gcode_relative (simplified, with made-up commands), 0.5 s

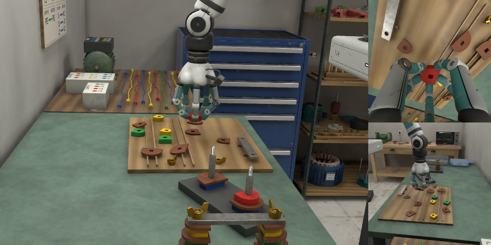R 523 -120 91, 0 0 -100, 91 -42 0, 37, tips 0 -25 145, 27 -9 146, 14 20 145, -18 23 146, -24 -8 146. Base. Camera 671 1071 451, -9 -95 -31, -100 9 4

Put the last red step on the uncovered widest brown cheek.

G91 G1 X-1.2 Y68.0 Z70.5 A0.0 B-0.6 C28.2 S20.8
M100 (index) 0.5 0.0 -0.2
M100 (middle) 0.7 1.0 0.1
M100 (ring) 0.0 -1.3 -0.8
